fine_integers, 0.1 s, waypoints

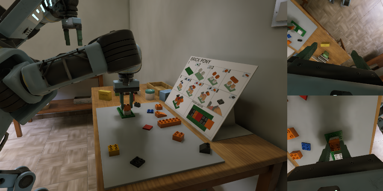R 510 -297 56, -1 0 -100, -85 53 1, 31. L 477 52 334, 0 0 -100, 0 100 0, 110. Base. Camera -32 -850 347, 73 61 -30, 64 -77 0
50978,-29681,5558,15253,-27354,-92,3055,47724,5167,33444,-4,31411,-6,11000,0,0,0

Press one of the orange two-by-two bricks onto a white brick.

50846,-29430,5453,15473,-27259,-29,1955,47769,5177,33428,-5,31415,-7,11000,6,1,2
